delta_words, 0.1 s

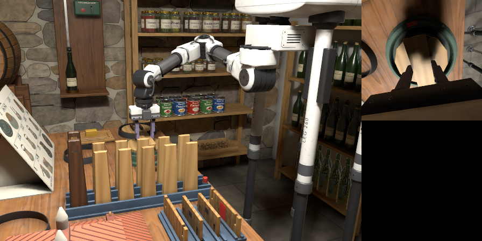R -133 425 1205, 0 100 1, 94 0 34, 47. Base. Camera 502, 0 29 96, 100 -2 0

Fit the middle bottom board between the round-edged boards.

R left 1 down 10 tipaway 2 ccw 1 tipright 4 close 10 B500500500
